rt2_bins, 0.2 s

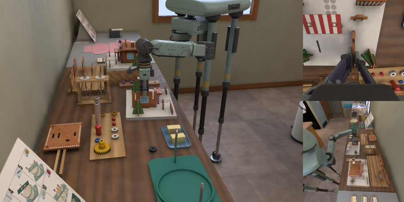R 716 247 95, 0 0 -100, 57 82 0, 5. Base. Camera 1472 1233 678, -56 -69 -45, -78 63 1

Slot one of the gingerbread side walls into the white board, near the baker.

0 128 128 125 128 128 128 255 128 128 128
